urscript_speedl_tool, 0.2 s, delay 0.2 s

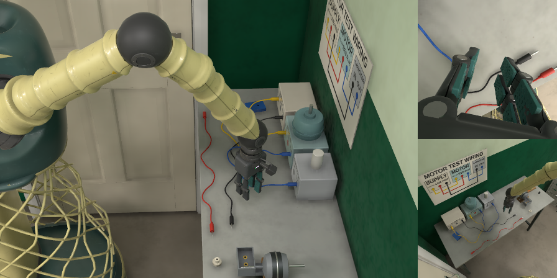R 125 1231 1080, 1 100 0, -78 1 -62, 36. Camera 1323, 0 69 73, 100 0 0

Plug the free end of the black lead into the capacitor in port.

speedl(in_tool([0.019, 0.112, 0.058, 0.04, 0.01, 1.05]), a=5)
rq_move(173)
